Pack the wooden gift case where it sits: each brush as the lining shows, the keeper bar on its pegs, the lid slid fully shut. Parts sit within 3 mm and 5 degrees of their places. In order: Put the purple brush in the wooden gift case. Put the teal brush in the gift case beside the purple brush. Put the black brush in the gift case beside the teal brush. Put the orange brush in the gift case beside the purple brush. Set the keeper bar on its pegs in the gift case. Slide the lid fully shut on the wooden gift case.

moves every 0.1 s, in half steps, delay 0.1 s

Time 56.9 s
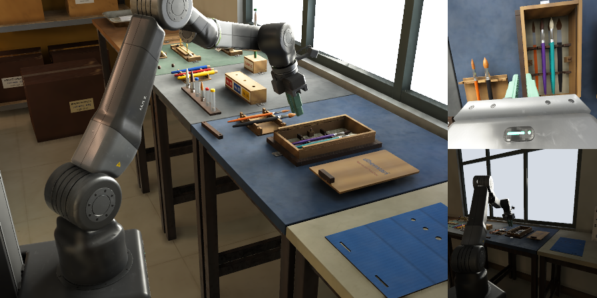C526 R549635583532594513538500408015e467546520

R421498558515500468500
R427500554513500470500
R437502547511500476500
R457506533510500482500
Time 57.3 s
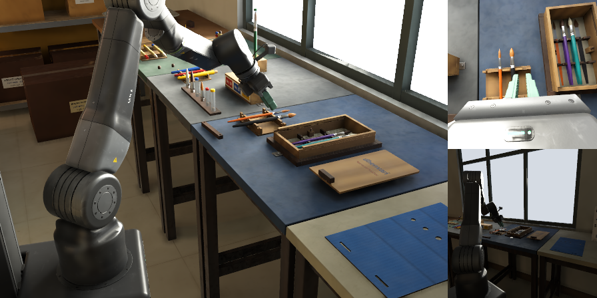C526 R533635596552582522539500408015e454541520

R476512517
R490514504502500496500
hold
R500502498
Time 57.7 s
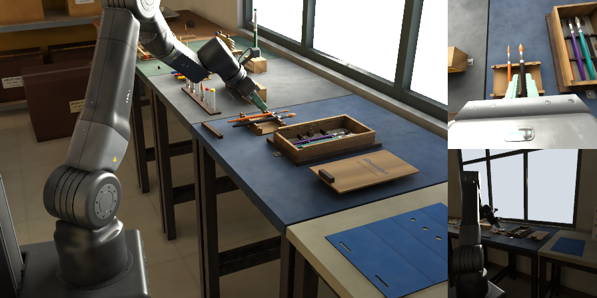C526 R528638599558578524539500408015e451541523

hold
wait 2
R502500498500500500509
R504504498
R508510502
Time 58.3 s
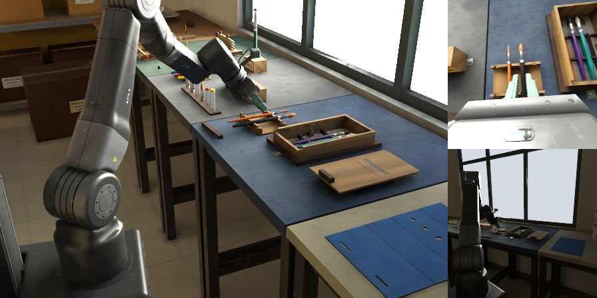C526 R528638599558578524539500408015e451542523

R514518504
R520526508
R522528510
R520526508
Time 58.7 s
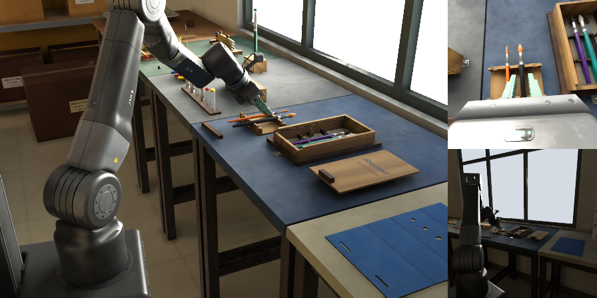C526 R531642600558578524539500408024e454544526

R516522504
R510512502
R504504502
R500500500
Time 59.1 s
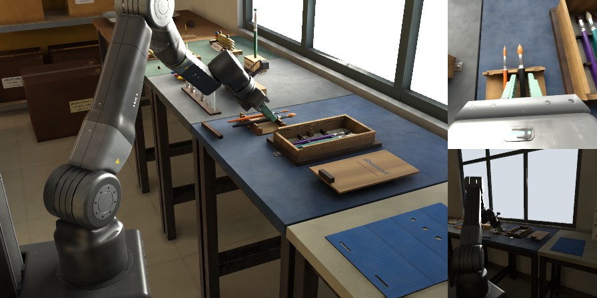C526 R535647602558578524539500408024e457547529

hold
hold
R498498498500500500476
hold
hold
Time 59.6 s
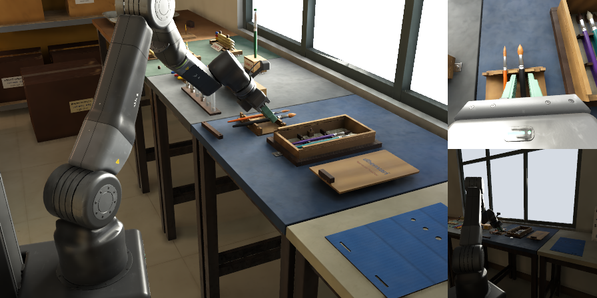C526 R535648602558578524539500408016e457548529

hold
hold
hold
R500494498
R500488498
